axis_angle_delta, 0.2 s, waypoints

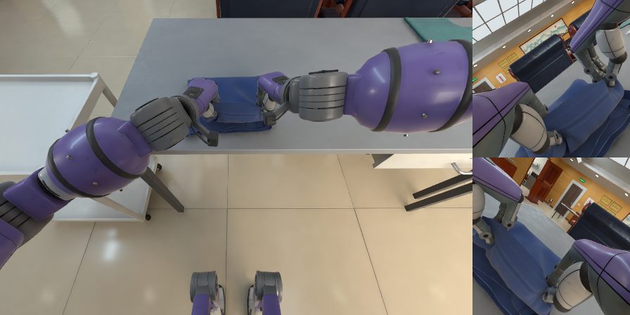R 551 -71 819, 25 9 -97, 91 33 26, 0, tips 16 39 124, 22 51 126, 3 48 126, -13 47 121. L 543 59 819, 40 -11 -91, -87 25 -42, 0, tips 17 -37 124, 22 -53 126, 4 -49 127, -13 -47 122. Base. Head 0 60. Camera 180 0 1191, 50 0 -87, 0 -100 0

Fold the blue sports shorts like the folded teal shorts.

right position: -0.4 -0.2 -1.1; rotation: 0.00 0.00 1.00 1.5; thumb: 0.6 4.2 -2.5; index: -0.4 -2.9 -1.6; middle: 0.2 -1.4 -0.9; ring: 0.0 0.0 0.0
left position: -0.4 -0.1 -1.2; rotation: -0.44 -0.87 0.22 2.3; thumb: 0.5 -4.4 -2.6; index: -0.4 3.2 -1.7; middle: 0.1 1.6 -1.0; ring: 0.0 0.0 0.0
base: 0.0 0.0 0.0
head: 0.0 -0.1
